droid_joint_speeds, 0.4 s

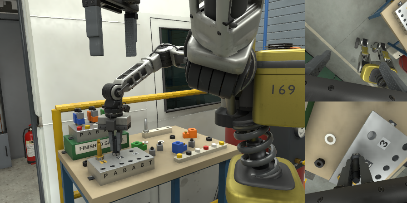R joints 99 23 -120 93 -83 64 147, 449 -91 76, 0 0 -100, -98 -17 0, 15. L joints 16 129 27 126 -33 97 -136, 225 257 412, 0 0 -100, 0 -100 0, 110. Torso joints 444. Base. Camera 0 643 391, 37 -91 -17, -93 -37 -2

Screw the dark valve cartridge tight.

[0.01, 0.00, 0.00, 0.00, 0.01, 0.00, 0.00, 0.66, 0.00, 0.01, 0.00, -0.01, 0.00, 0.00, 0.00, 0.00, -0.002, 0.000, 0.000, 0.000]
